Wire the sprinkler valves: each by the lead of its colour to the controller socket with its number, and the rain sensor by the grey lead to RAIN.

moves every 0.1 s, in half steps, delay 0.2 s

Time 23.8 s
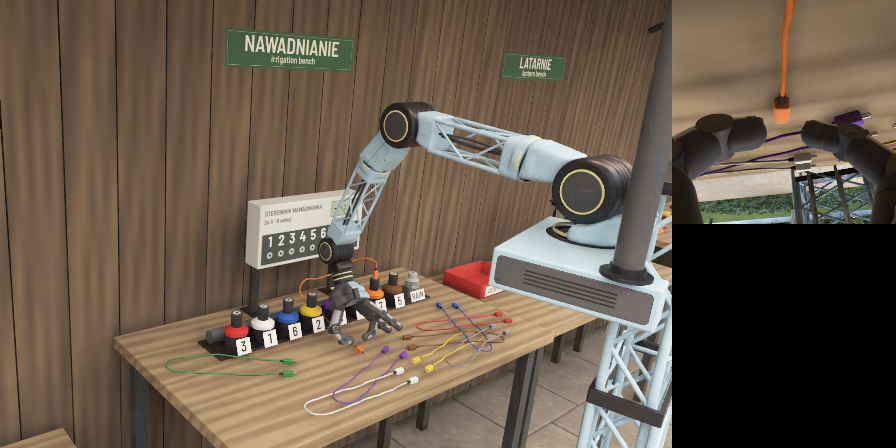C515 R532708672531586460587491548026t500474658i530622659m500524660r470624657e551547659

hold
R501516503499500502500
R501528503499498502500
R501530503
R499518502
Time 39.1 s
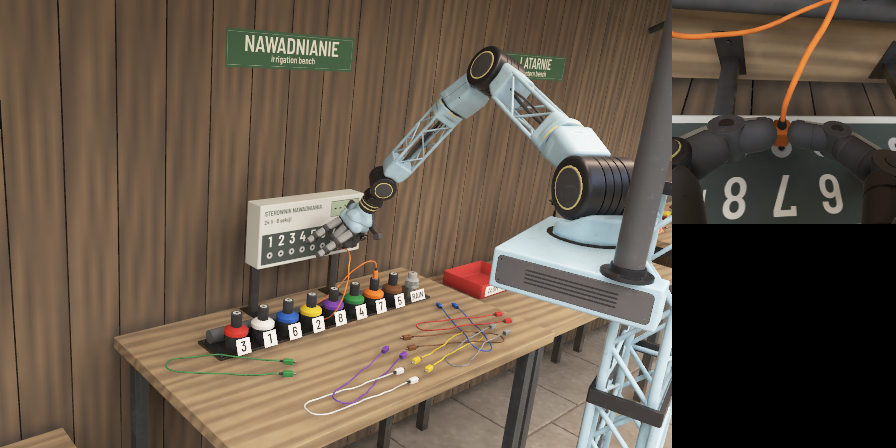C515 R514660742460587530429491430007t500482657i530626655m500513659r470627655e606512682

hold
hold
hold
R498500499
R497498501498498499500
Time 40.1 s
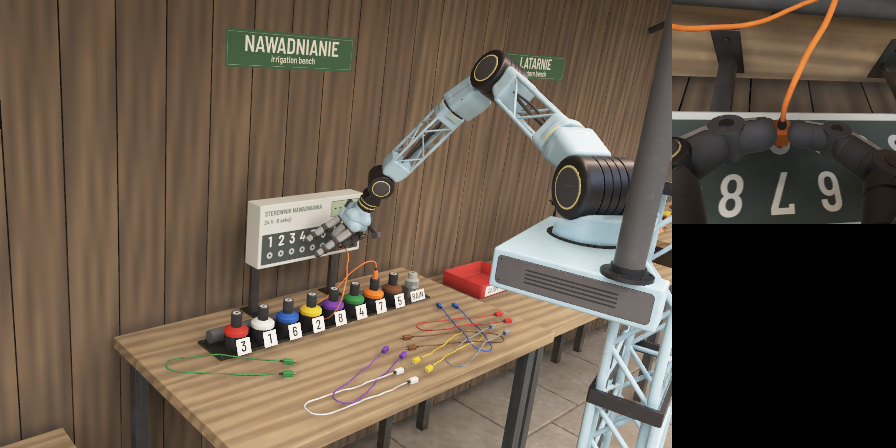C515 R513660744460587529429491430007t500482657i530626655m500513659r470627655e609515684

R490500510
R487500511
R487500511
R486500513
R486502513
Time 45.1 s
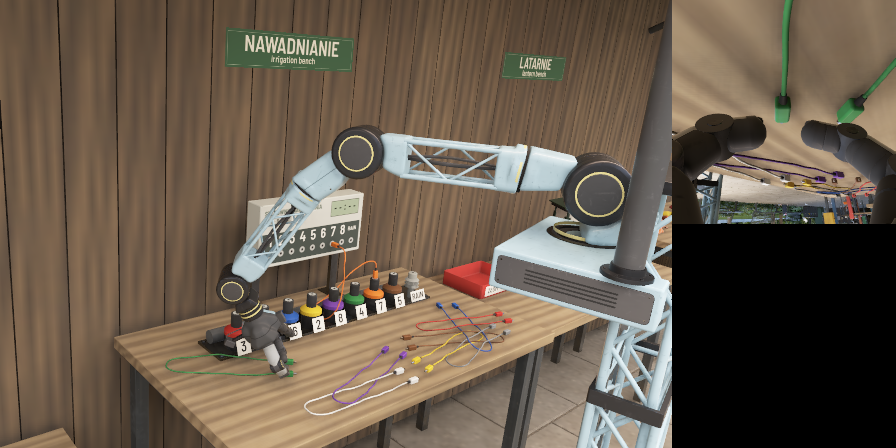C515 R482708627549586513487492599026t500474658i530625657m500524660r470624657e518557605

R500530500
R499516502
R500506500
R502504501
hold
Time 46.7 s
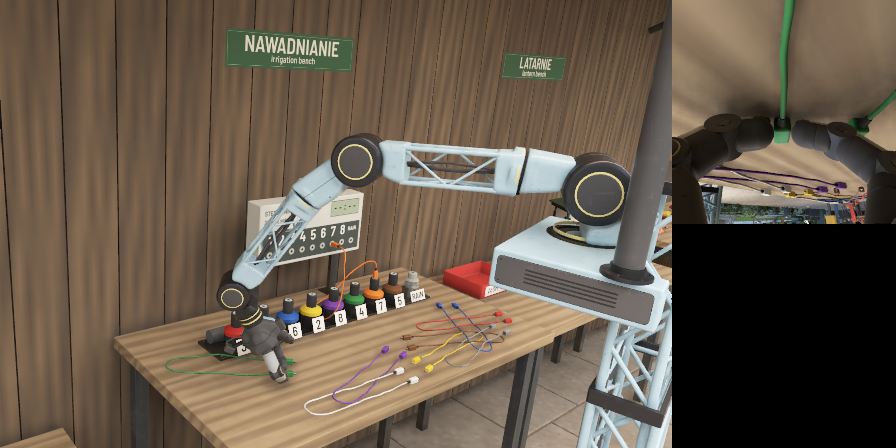C515 R482713627548587513488493599011t500480658i530625657m500515660r470624657e519562606

Rt500511492i500494505m500480487r500495504
Rt500516489i500491508m500473480r500491507
Ri500492506m500475482r500492506
Rt500517490i500492506m500473483r500492506
Ri500492506r500492505
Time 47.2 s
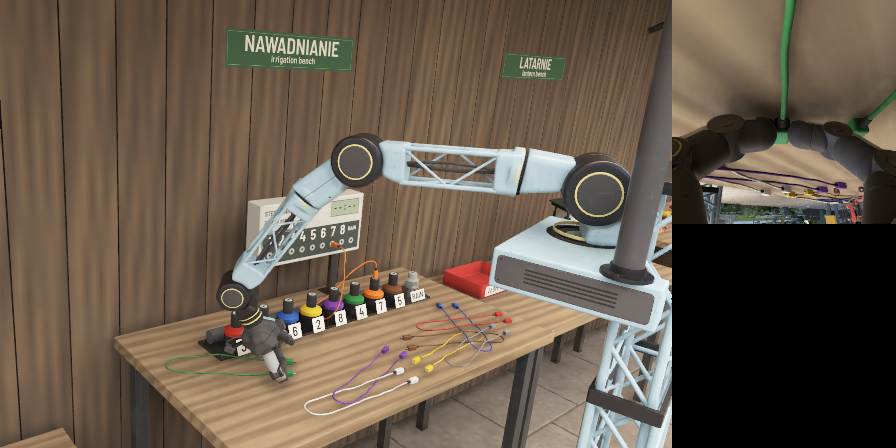C515 R482713627548587513488492599007t500482657i530621661m500513659r470617663e518562605

R501502498i500492506r500492505
Rr500492505
Ri500492506r500492505
R501502498498500499500r500492505
Rm500473482r500493504
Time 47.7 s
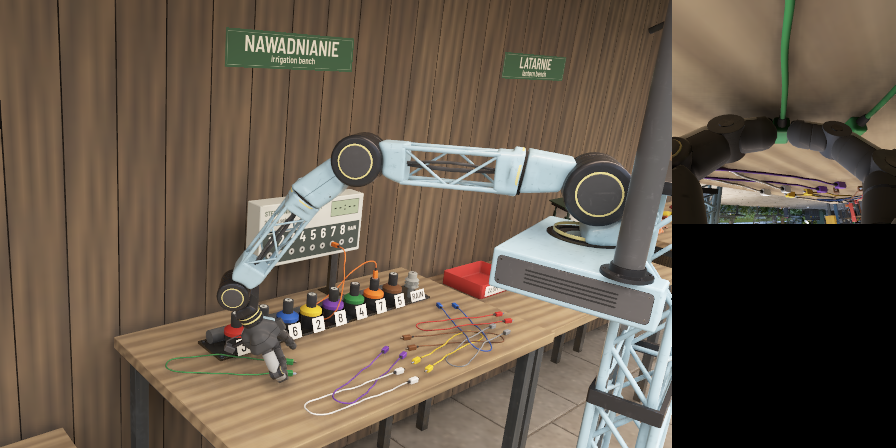C515 R481713627548587514488491599007t500482657i530618663m500513659r470606671e518562605

hold
hold
hold
R502498496
R502488496e501494514
R501476498i500492506r500499500
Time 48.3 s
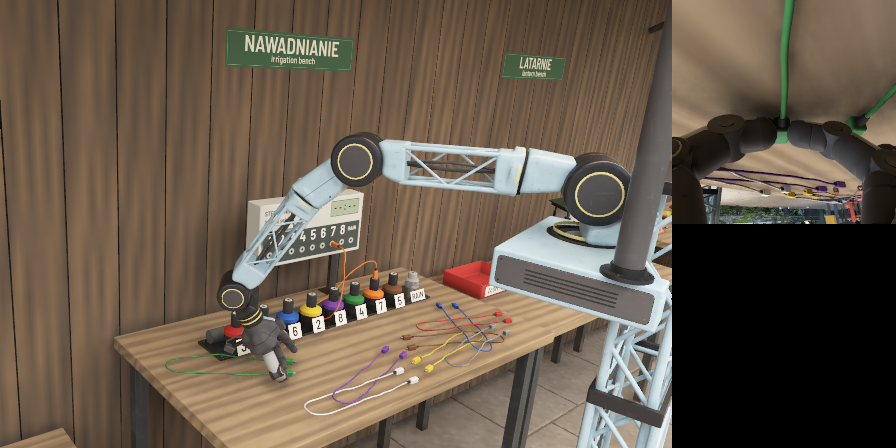C515 R481713628548587514488491599007t500482657i530617664m500513659r470598675e518562605

R499460502i500492505
R500462500i500493504r500498500
R500476500
Ri500494503
Ri500494503
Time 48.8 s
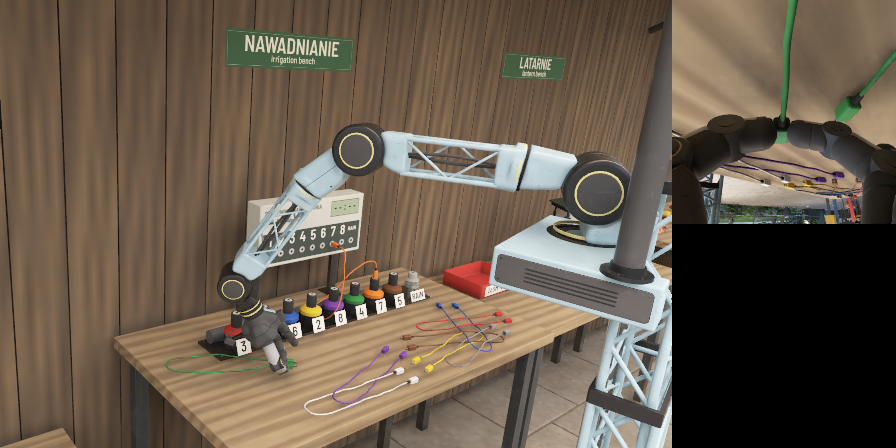C515 R482706627548587513488492599007t500482657i530605671m500513659r470595676e519555606

hold
Ri500495502
hold
Ri500496502
R500494500
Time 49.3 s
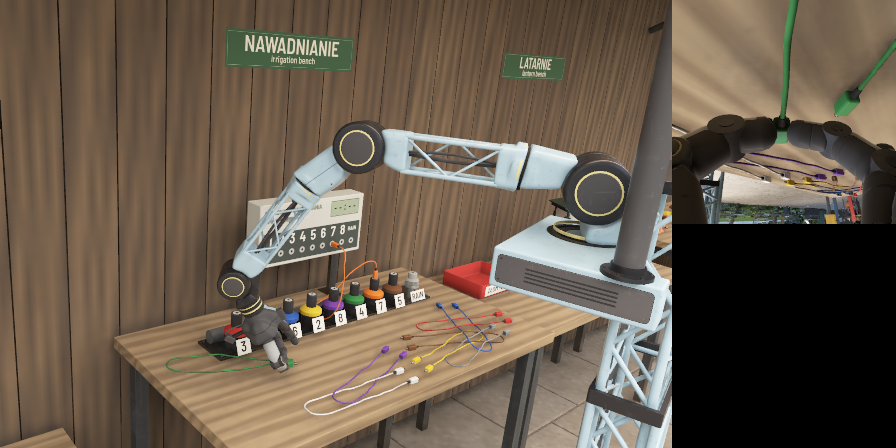C515 R482706627548587513488492599007t500482657i530596675m500513659r470595676e519555606

R500470500
R500440500500498500500
R502408501500494500500
R504386505499488502500e519390503
R505372507495476502500e531376514
R507366508492468502500e540370514
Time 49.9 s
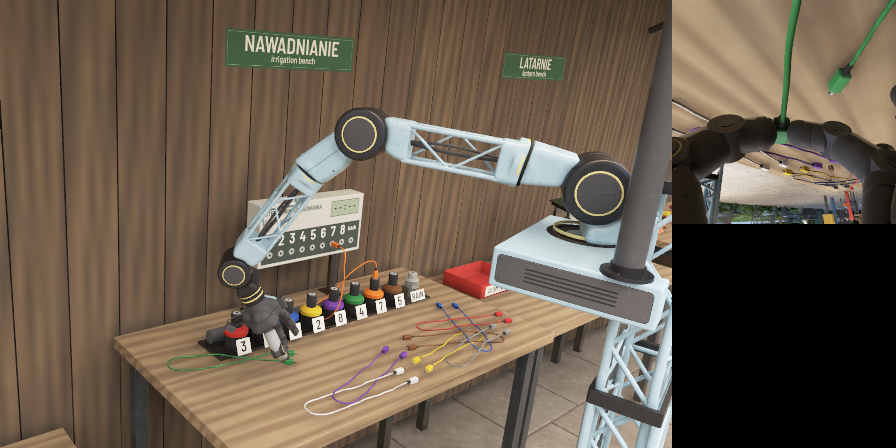C515 R482693627548587514485492599007t500482657i530595677m500513659r470595676e521538606

R508364506489462503500e545368506
R508364506491460504500e551372502
R509364509491460504500
R509364509493458505500
R507364508493458505500
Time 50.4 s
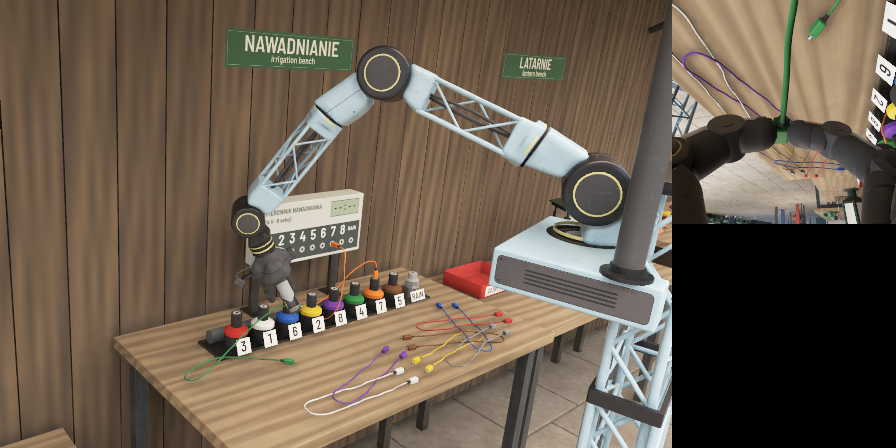C515 R483659629538590522456497590007t500482657i530595677m500513659r470595676e533505608

R509364505494456506500
R506366506494456506500e586392500
R508366506495454509500e593398500
R506366506495454509500e599402496
R507364504496454512500e605406490
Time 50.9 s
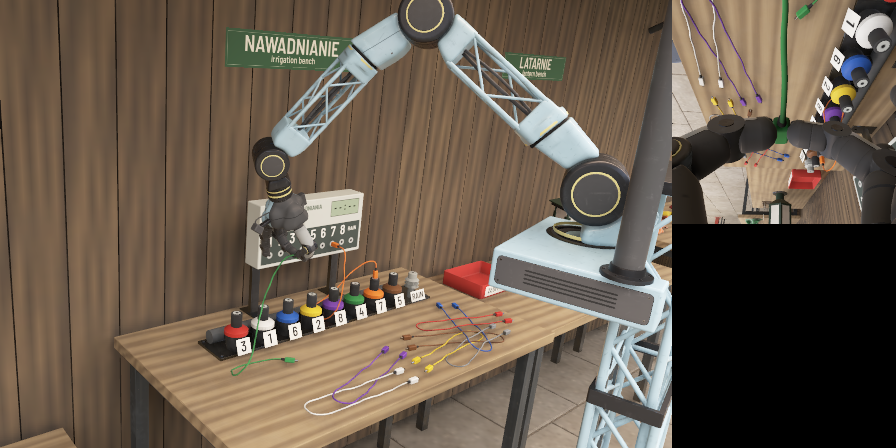C515 R484625631522593528425497567007t500482657i530595677m500513659r470595676e554476607

R505364503498452512500e609412488
R505366503500452513500e613418483
R505368503501452514500e616426478
R504370500503452515500
R504378500505454516500
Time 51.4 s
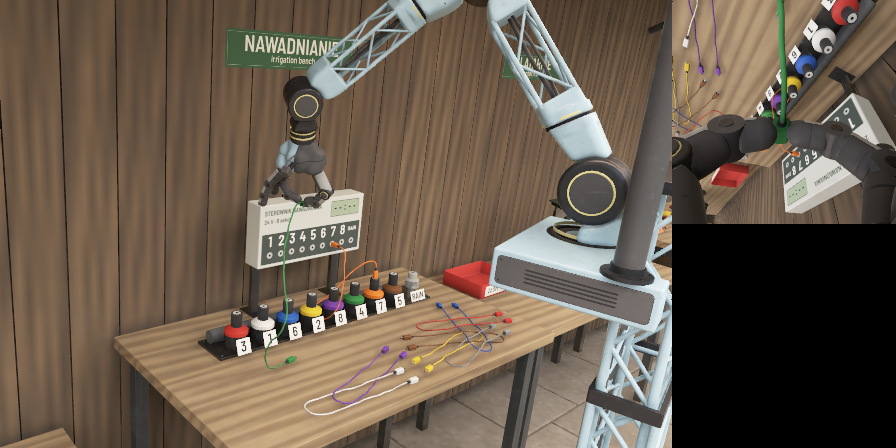C515 R485591632498595532405488530007t500482657i530595677m500513659r470595676e582454603

R504390500506458514500
R502404501507462513500
R502418501507466513500
R502424501508470511500
R502426501508472511500
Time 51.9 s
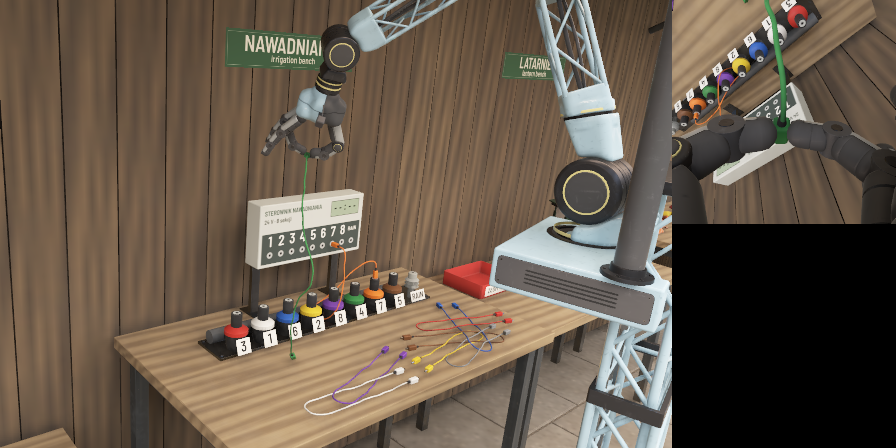C515 R486562632474591531404475491007t500482657i530595677m500513659r470595676e606442594

R504430502508474511500
R511434506510474510500
R521446511511476508500
R538466518510478503500
R553492528510480498500
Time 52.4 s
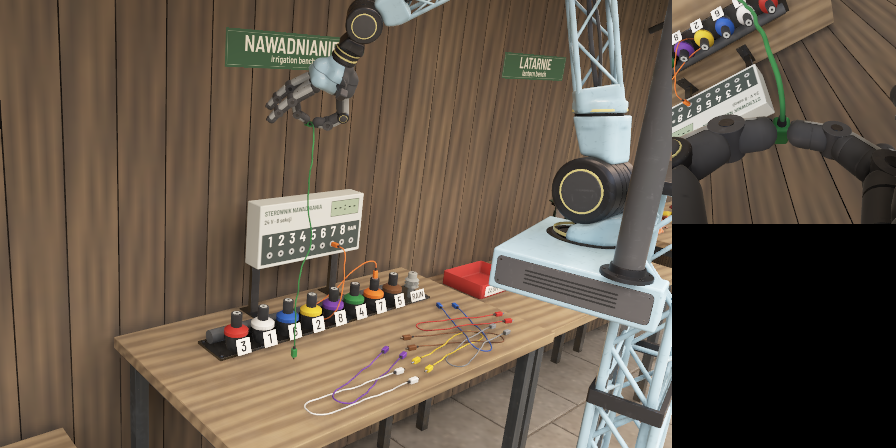C515 R487544633458585530411468466007t500482657i530595677m500512659r470595676e620438585

R566518538510480494500
R575536542512478490500
R579548542514478487500
R577552543515478485500
R573556541513478484500
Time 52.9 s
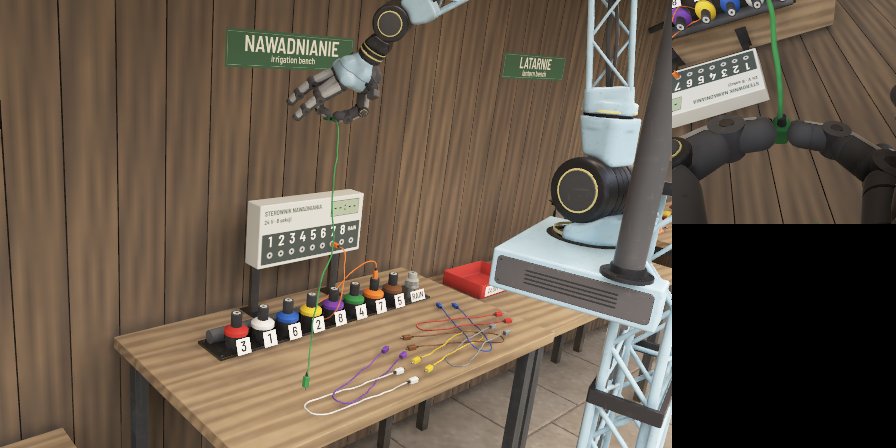C515 R502546641455584530419475447007t500482657i530595677m500512659r470595676e629436578

R570558542513478484500
R570562544514478482500
R565564544515478481500
R559568547516478479500
R552570548517478477500
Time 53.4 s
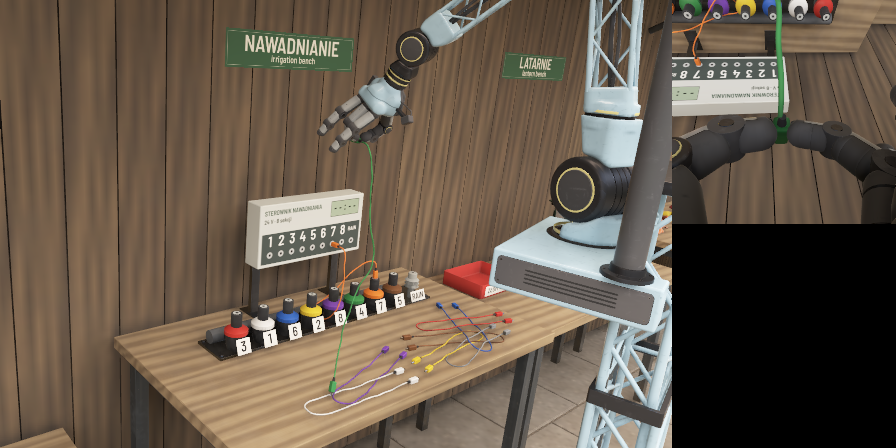C515 R520561652460586533429493430007t500482657i530595677m500512659r470595676e629436580

R543568548517480473500
R533566545518480471500
R520562540520480470500
R511556535521478468500
R503550533523480469500e445518548
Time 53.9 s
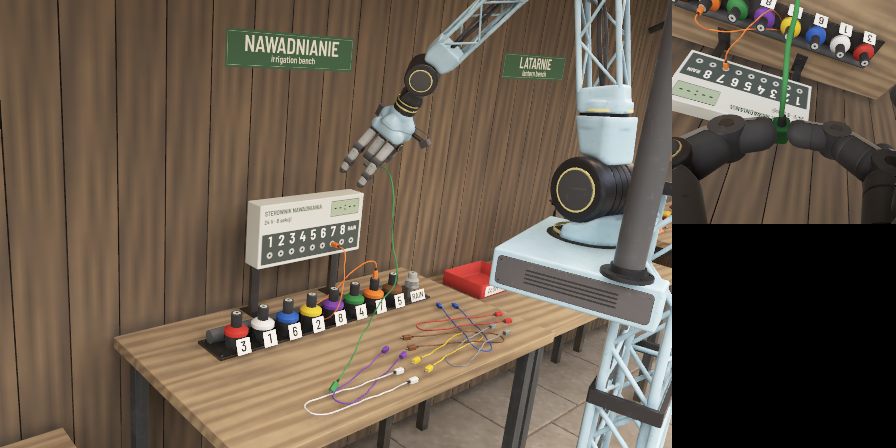C515 R531578664472588539445518418007t500482657i530595677m500512659r470595676e620439592

R499548531525480466500
R497546528533478459500
R493544526540474451500
R491538520547474446500
R492532516552474441500
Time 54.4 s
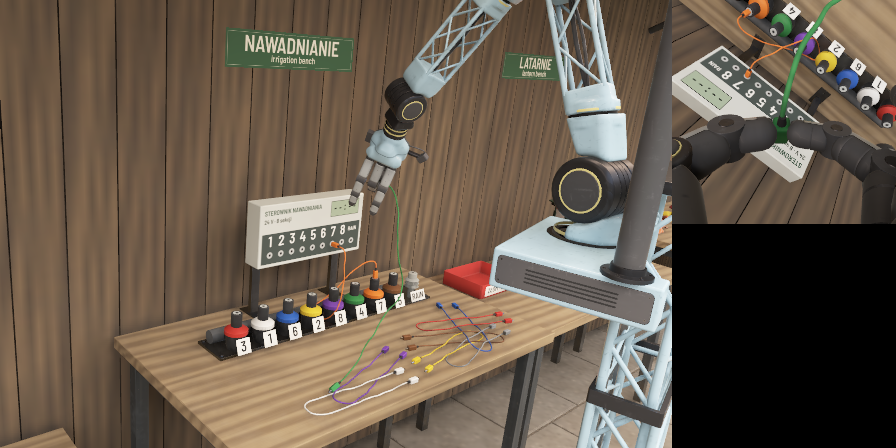C515 R533592672490583554473550418007t500482657i530595677m500512659r470595676e603445603

R492528514553474440500
R492526511551476439500
R492528514548476440500
R494532515545478438500
R496552534529476441500
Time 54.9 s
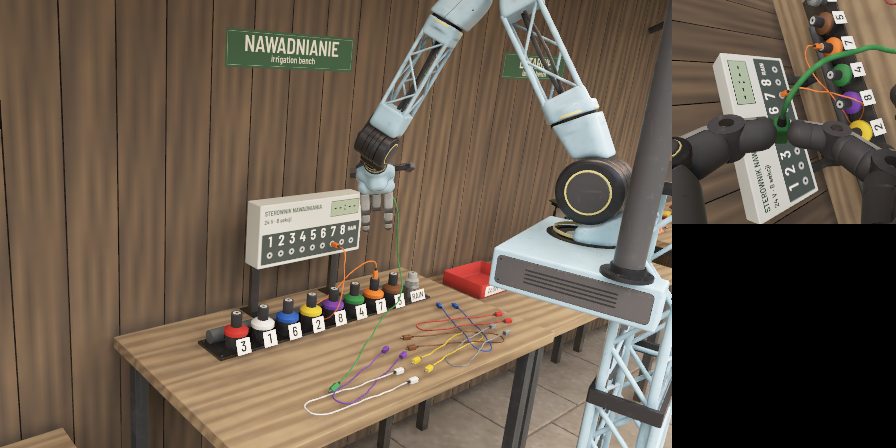C515 R532599677510554584524580445007t500482657i530595677m500512659r470595676e574461609

R498580560504478446500t500519489m500472481
R501602582488480450500e454576566
R503610592482480454500e467574575
R500610589481476456500
R499608588482474457500
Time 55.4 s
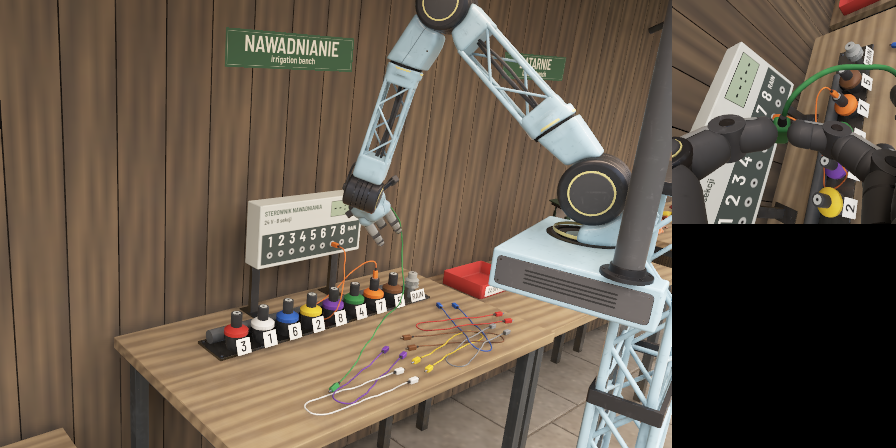C515 R532618691513539591569562463007t500483658i530595677m500513660r470595676e555482620

R500608589484474458500
R501608591486474458500e474588561
R499608590488472459500e479592561
R498608589489470460500e480598555
R497602582491470466500e484594548
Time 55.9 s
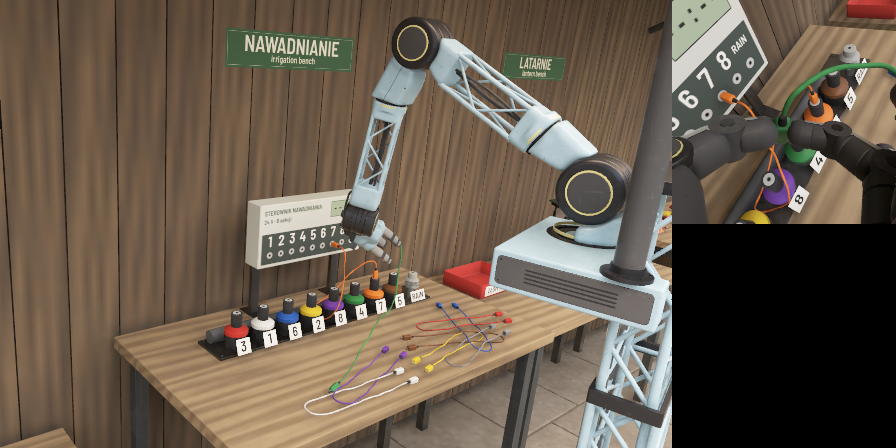C515 R531645714511546588593526474007t500483658i530594677m500513660r470595676e548504636

R492592570493472471500e485586537
R490578553493478478500e490572531
R486566540494482486500
R487542525497488494500
R491518509
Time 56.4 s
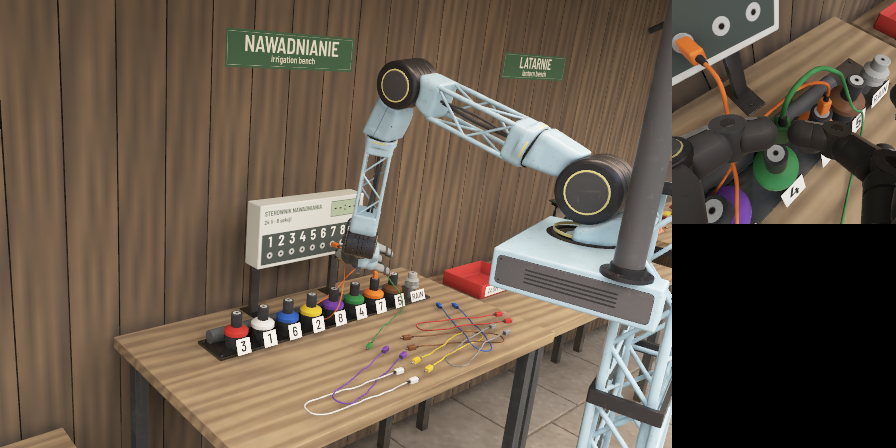C515 R530669731505550587600499495007t500483658i530594677m500513660r470595676e544525645

R496502500500498500500
hold
hold
R500500500
hold
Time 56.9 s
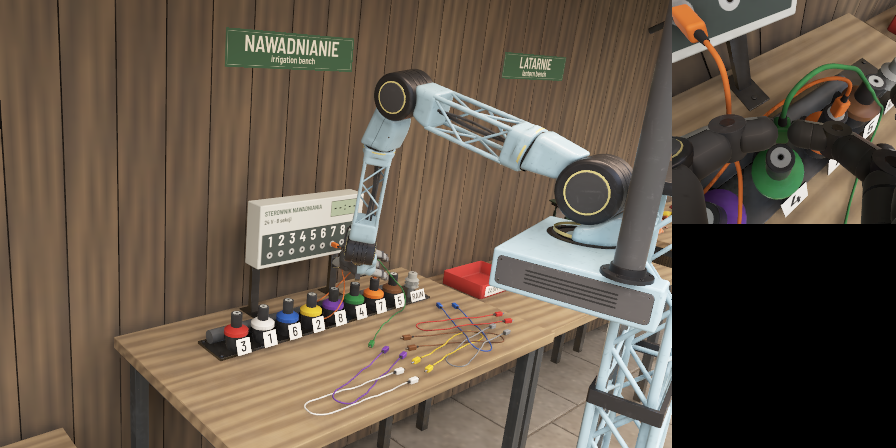C515 R528673733502550586600496499007t500483658i530594677m500513660r470595676e544527645

hold
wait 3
R502506496
R502514492
R504518488
R501518489502500501500
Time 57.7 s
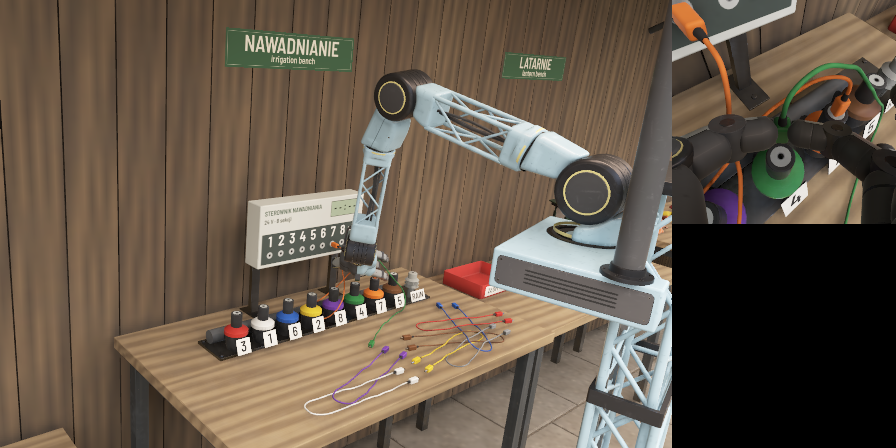C515 R529674733502551586600497499007t500483658i530594677m500513660r470595676e543528645

R501514494
R502510496
hold
hold
hold
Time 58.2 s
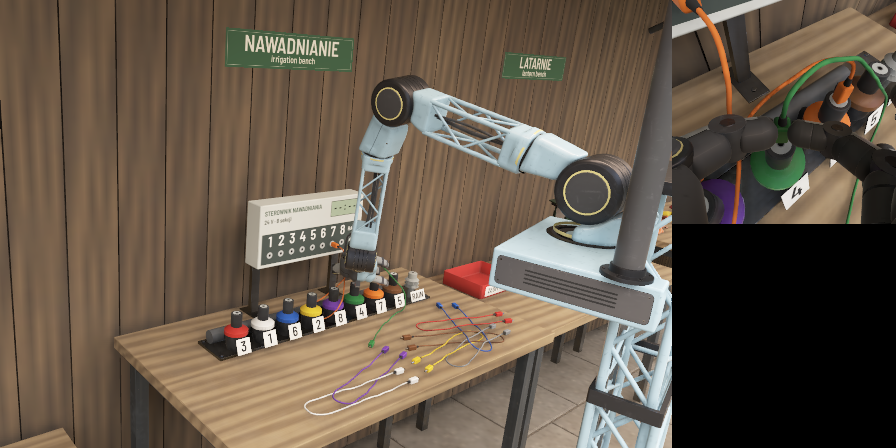C515 R529677731502550587600497499007t500483658i530594677m500513660r470595676e542531645

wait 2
R500500500
R499504502
R499508502
R500510500
R500510500
R500510500
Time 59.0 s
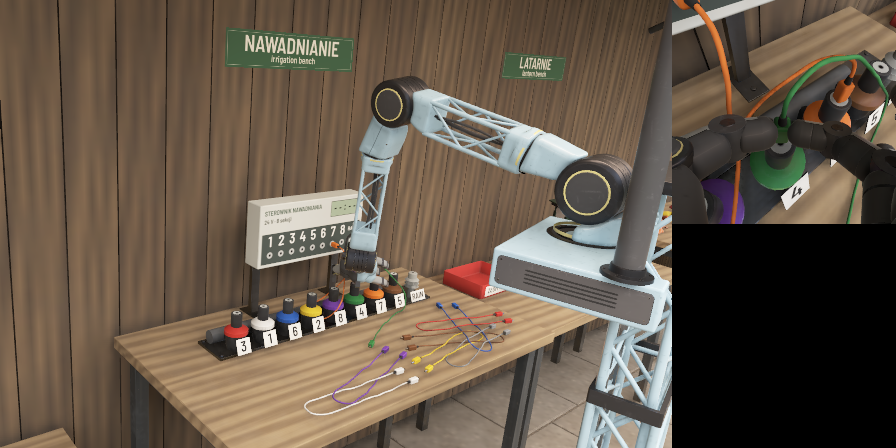C515 R529679731502550587600497499007t500483658i530594677m500513660r470595676e542532645

R500512500
R500516500
R500516500e502514508
R500518500
R500520500
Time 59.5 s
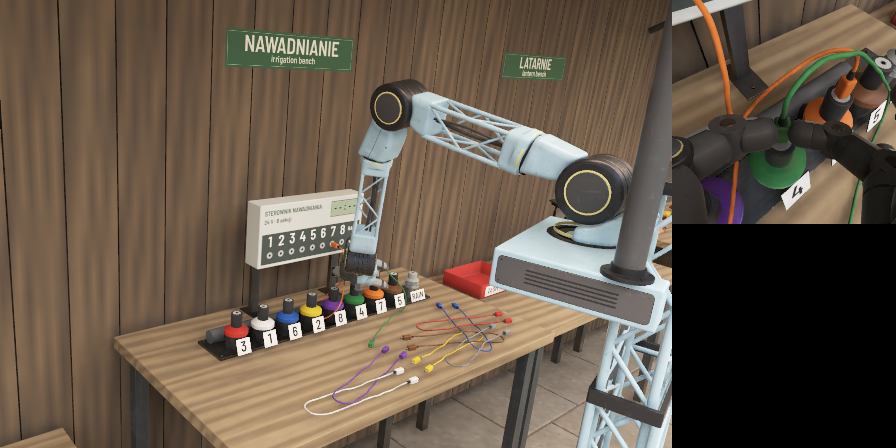C515 R529680731502550587600497499007t500483658i530594677m500513660r470595676e542534646

hold
R500512500
hold
hold
R500508500t500516490i500503498m500474483r500502499
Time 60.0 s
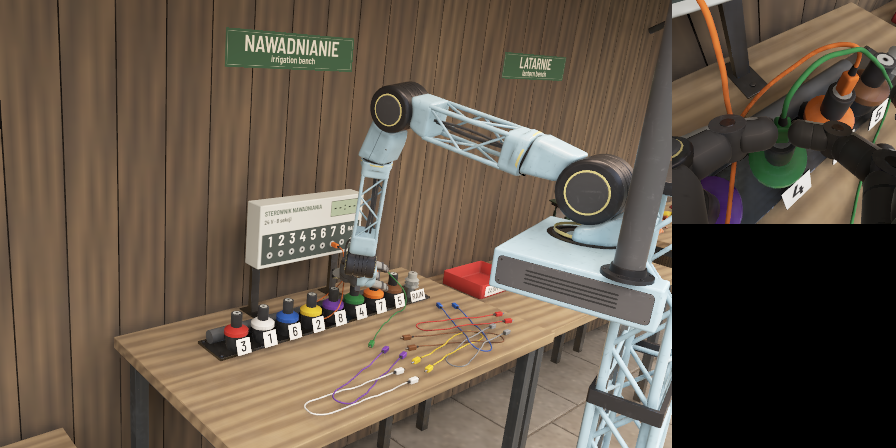C515 R529681731502550587600497499007t500483657i530594677m500513660r470595676e542535646

R500504500t500507496i500514492m500487492r500512494
Rt500496499i500524486m500504498r500522487
Rt500492500i500521487m500510500r500521487
R500504500t500491501i500515488m500511501r500515490
R500500500t500492501i500509492r500510492
R499496497t500494501i500506495m500503501
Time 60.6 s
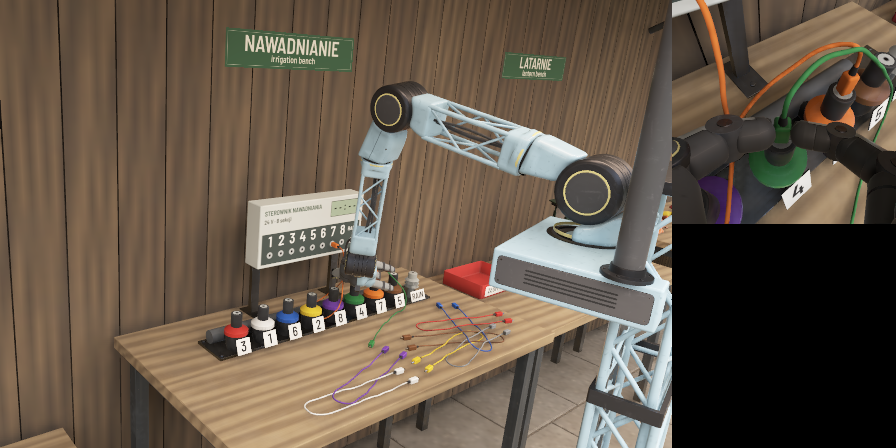C515 R529682731502550587600497499017t500478657i530618663m500519659r470617663e542535646

R499494493r500502498
R500486475m500499500r500505496
R501480455
R505482435495502502500t500501500r500503497
R513488425486504504500t500503500e507452488
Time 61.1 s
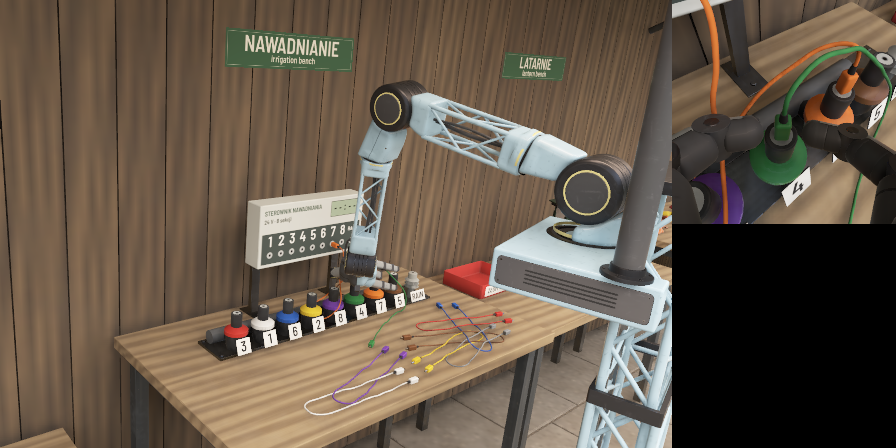C515 R529680728502550587600497499029t500471658i530625657m500524660r470623658e541532644

R520498429476504507500e526442507
R523502435466506509500e542434523
R528510440456508510500
R528512438449510511500
R534518436442510512500
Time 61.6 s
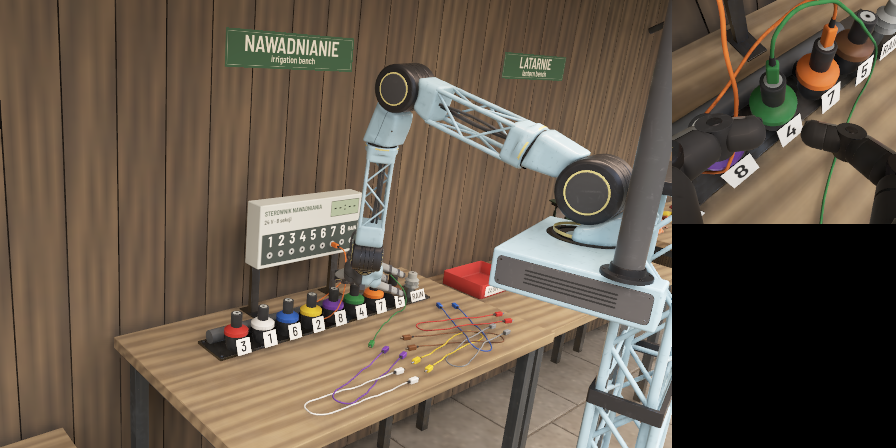C515 R533679710502565576600502496026t500474658i530625657m500523660r470625657e547518645

R534518436439512513500
R526516451450510509500e560464536
R517510468465506506500e540480523
R511510479474504502500e518490509
R512508482478504502500e502490496
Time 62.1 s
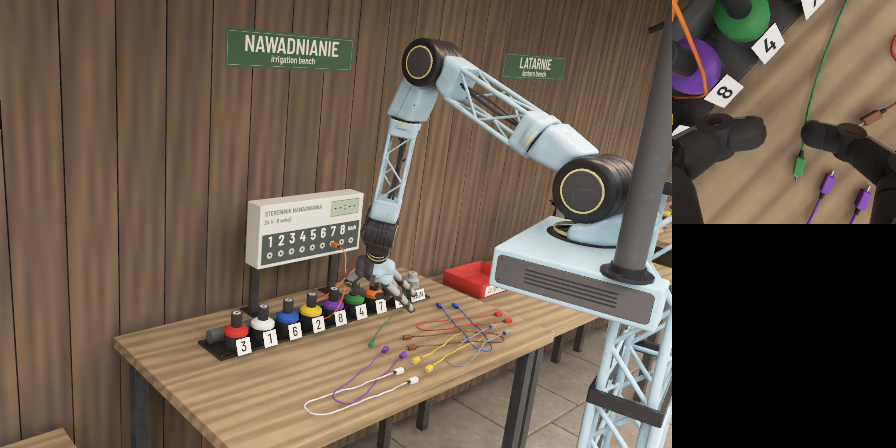C515 R540683696500590544599507486026t500474658i530625657m500523660r470625657e560507653

R512508482478504502500e489494487
R513510480478504502500e475500475
R513510480478506502500e446506448
R510510478478506502500e419516423
R508508477478506504500e410528414
